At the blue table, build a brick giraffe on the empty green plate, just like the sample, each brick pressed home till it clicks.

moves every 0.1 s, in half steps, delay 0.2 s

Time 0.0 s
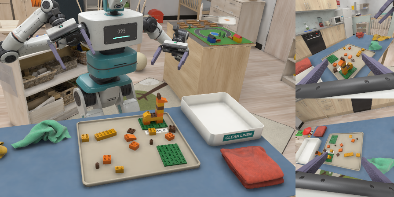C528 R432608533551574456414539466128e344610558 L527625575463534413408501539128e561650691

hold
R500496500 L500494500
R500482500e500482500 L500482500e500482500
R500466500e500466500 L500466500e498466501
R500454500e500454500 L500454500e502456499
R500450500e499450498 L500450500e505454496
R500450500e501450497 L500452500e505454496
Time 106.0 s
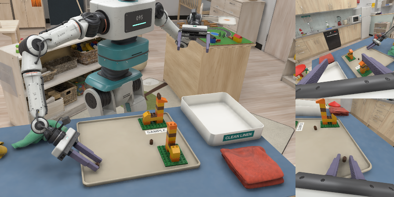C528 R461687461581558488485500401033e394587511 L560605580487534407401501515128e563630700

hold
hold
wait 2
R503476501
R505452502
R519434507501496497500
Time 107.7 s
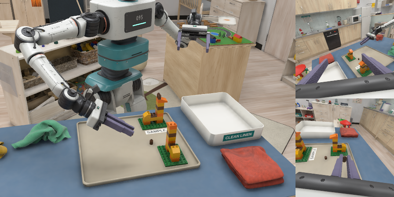C528 R495653474586551503503500400015e387581516 L560605580487534407401501515128e563630700

R596470539501486502500
R596474539500486504500
R593478538499486507500
R584482534499488507500e567490469
R570488527499490507500e561486476
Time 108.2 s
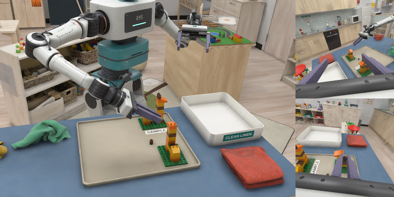C528 R522645484584553514517501401015e400584507 L560605580487534407401501515128e563630700

R549498519498494505500e548496484
R530510512497496504500
R513510505498498501500
hold
hold
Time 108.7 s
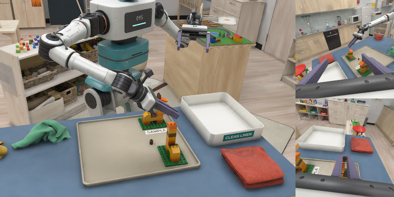C528 R536643490580557519523500403015e415582501 L560605580487534407401501515128e563630700

hold
R500516500
R500530500
R500530500
R499522498
R500514500
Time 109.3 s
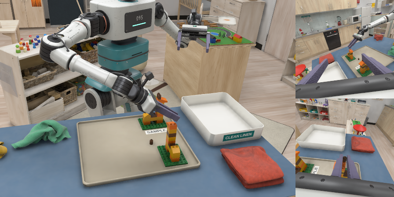C528 R536647490579558520524500403015e416584501 L560605580487534407401501515128e563630700

R500510500
R500508500501500502500
R500510500
R498512501
R498512501
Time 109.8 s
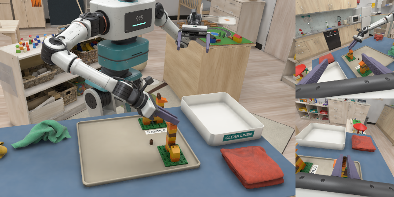C528 R536651490579557520524500403015e417586501 L560605580487534407401501515128e563630700

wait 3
R498504501
R500502500501500502511
R500500500
R500500500500500500500
hold
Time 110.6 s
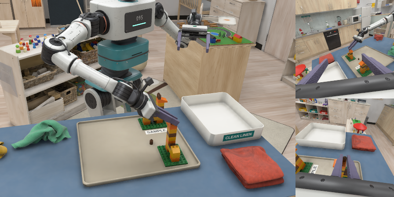C528 R536652490579558520524500403015e417586501 L560605580487534407401501515128e563630700

hold
hold
R500480500
R496462502500498500500
R481460511500490500500
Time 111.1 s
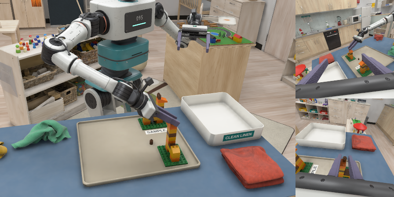C528 R536651490579558520524501403026e417586501 L560605580487534407401501515128e563630700

R465472521500482500507
R451502527500474500500
R441534534501470502500
R440556532499470503500
R446570530498472501500
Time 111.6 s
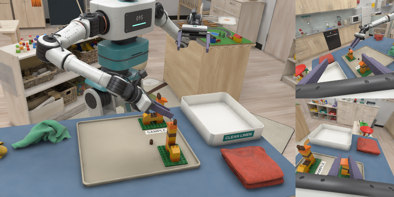C528 R529645494576558529536500407027e412584502 L560605580487534407401501515128e563630700

R455580526500476500500e511522499
R465582519501482502500e519524498
R477574513501488502500e521522497
R488562508
R495548503498498501500
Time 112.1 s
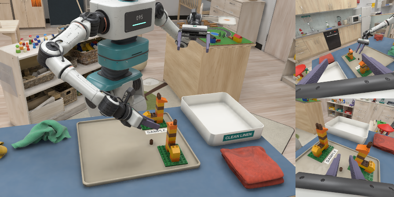C528 R515666502566559547557501418033e413590503 L560605580487534407401501515128e563629700

R496536502
R499520498
hold
R500500500
hold
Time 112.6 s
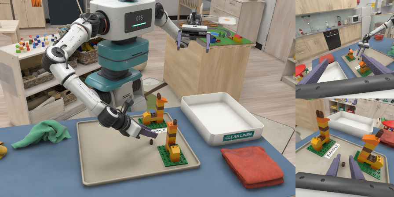C528 R514676502565559548559501419033e416595503 L560605580487534407401501515128e563630700

R500500500
hold
R500504500
R500522500
R501540502
R500542500
R500534500
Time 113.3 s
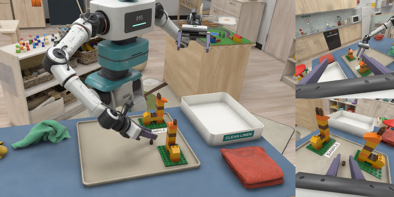C528 R514679503565559548559501419033e417596503 L560605580487534407401501515128e563630700

R500524500
R500516500
hold
R499502498500500500500
R500500500500500500467
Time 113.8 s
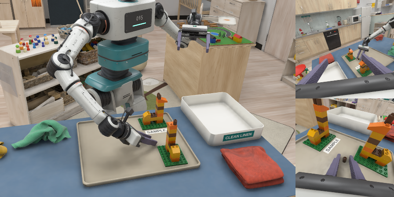C528 R514687503565559548559501419033e420601503 L560605580487534407401501515128e563630700

hold
hold
hold
hold
hold
hold
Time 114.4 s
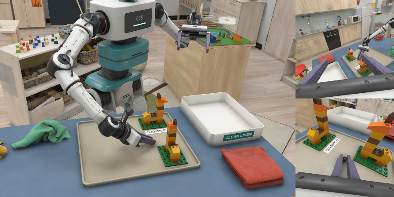C528 R514687503565559548559501419015e421601503 L560605580487534407401501515128e563630700

hold
R500478500
R502452499
R506430495500502500500
R512414492500506500500
R520404486500512500500e471454500
R530402479502518499500e478454499
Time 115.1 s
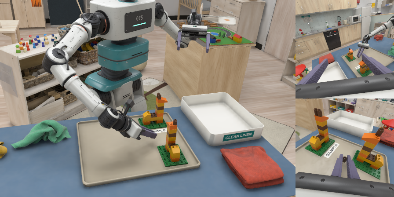C528 R514678502565559547558500419015e417596503 L560605580487534407401501515128e563630700

R542404472502524499500
R548410466500530500500
R549424464500532500500
R547442465502530499500
R537470471501522497500
